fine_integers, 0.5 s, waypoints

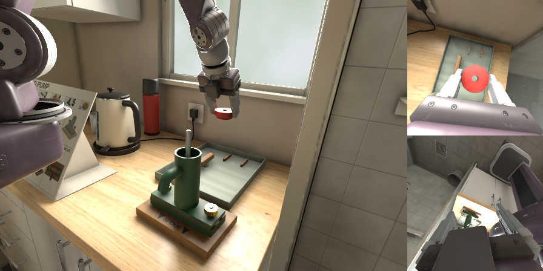R 342 -111 324, 3 43 -90, -80 -53 -28, 94. L 239 582 235, -2 52 -86, 100 5 1, 58. Base. Camera 493 44 375, -47 81 -35, 85 52 6
34219,-11074,32352,-24271,12265,2420,9400,23938,58236,23507,-18651,-19614,-5268,5822,0,0,0

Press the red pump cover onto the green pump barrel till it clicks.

34195,-11176,32361,-24245,12255,2427,9400,24961,46305,28648,-18854,-19547,-5193,4817,8,4,-1
